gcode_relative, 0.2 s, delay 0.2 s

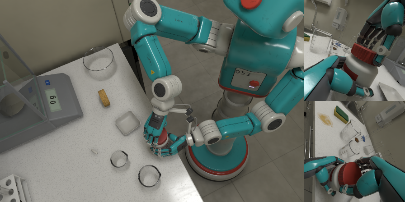R 353 -205 1015, -1 0 -100, 99 -16 -1, 48, tips 9 3 82, 15 59 83, 3 62 83, -8 59 80, -19 56 72. L 357 -216 966, 0 -99 -15, -99 2 -13, 52, tips 11 5 81, 14 -58 83, 2 -57 84, -8 -56 81, -18 -56 72. Camera 593 -73 1711, -43 -24 -87, -34 94 -9

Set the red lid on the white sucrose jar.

T1 G91 G1 X0.6 Y-0.4 Z0.0 A0.0 B-0.1 C-19.1 S33.4
T2 G91 G1 X0.0 Y0.1 Z0.0 A0.0 B0.0 C0.0 S37.8
